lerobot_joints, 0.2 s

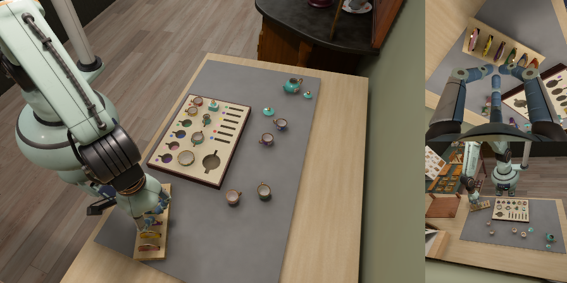R joints 26 24 112 4 37 -136, 397 -207 105, 0 -2 -100, -30 95 -2, 12, tips 0 -15 144, 12 7 144, -12 7 144. Torso joints 280. Base. Camera 660 -344 682, -28 53 -80, 93 36 -8
{"j1.pos": 26.1, "j2.pos": 24.2, "j3.pos": 111.6, "j4.pos": 3.6, "j5.pos": 36.7, "j6.pos": -136.4, "grip.pos": 8, "thumb_x.pos": 0.0, "thumb_y.pos": -14.6, "thumb_z.pos": 144.5, "index_x.pos": 12.1, "index_y.pos": 6.8, "index_z.pos": 143.7, "middle_x.pos": -11.7, "middle_y.pos": 6.7, "middle_z.pos": 143.8, "t1.pos": 280.4, "forward.pos": 0.0, "left.pos": 0.0, "turn_left.pos": 0.0}

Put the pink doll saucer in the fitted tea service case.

{"j1.pos": 30.4, "j2.pos": 27.0, "j3.pos": 107.5, "j4.pos": 4.0, "j5.pos": 37.4, "j6.pos": -143.9, "grip.pos": 9, "thumb_x.pos": 0.0, "thumb_y.pos": -16.3, "thumb_z.pos": 145.3, "index_x.pos": 13.3, "index_y.pos": 8.2, "index_z.pos": 145.2, "middle_x.pos": -12.5, "middle_y.pos": 7.1, "middle_z.pos": 144.5, "t1.pos": 280.4, "forward.pos": 0.0, "left.pos": 0.0, "turn_left.pos": 0.0}
